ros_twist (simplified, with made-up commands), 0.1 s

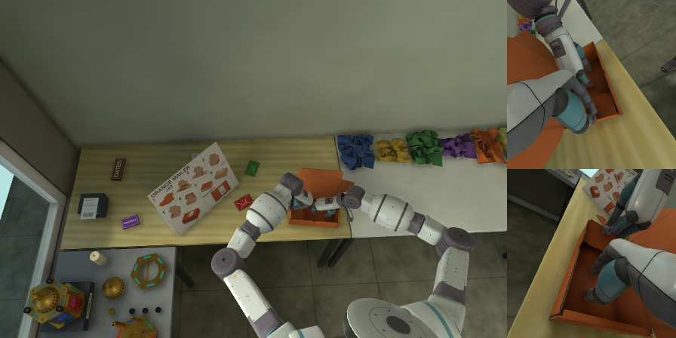R 689 -111 824, 0 1 -100, 44 90 1, 22, tips 21 30 154, 22 90 156, 9 54 93. L 727 21 891, 7 32 -95, 8 94 32, 0, tips 18 -45 151, 29 -58 146, 9 -56 79. Base. Camera 88 345 2578, 47 -9 -88, -20 -98 -1

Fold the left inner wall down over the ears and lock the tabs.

right_twist: {linear: {x: 0.000, y: 0.000, z: 0.000}, angular: {x: 0.00, y: 0.00, z: 0.00}}
right_gripper: {position: 0.004}
right_thumb: {thumb_x: 0.002, thumb_y: 0.010, thumb_z: -0.006}
right_index: {index_x: 0.005, index_y: -0.013, index_z: -0.004}
right_middle: {middle_x: 0.000, middle_y: 0.000, middle_z: 0.000}
left_twist: {linear: {x: 0.000, y: 0.000, z: 0.000}, angular: {x: 0.00, y: 0.00, z: 0.00}}
left_gripper: {position: 0.000}
left_thumb: {thumb_x: 0.000, thumb_y: 0.000, thumb_z: 0.000}
left_index: {index_x: 0.000, index_y: 0.000, index_z: 0.000}
left_middle: {middle_x: 0.000, middle_y: 0.000, middle_z: 0.000}
cmd_vel: {linear: {x: 0.000, y: 0.000}, angular: {z: 0.00}}
